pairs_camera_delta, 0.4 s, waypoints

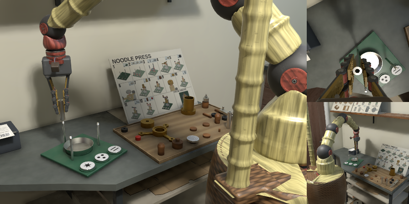R -326 17 1104, -1 94 35, 96 -9 25, 16. Base. Camera 1372, 1 -94 -35

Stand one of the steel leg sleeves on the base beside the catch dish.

position x=+1 y=+9 z=+3 rotation rx=-0.2 ry=-0.1 rz=+0.4 grip=-16
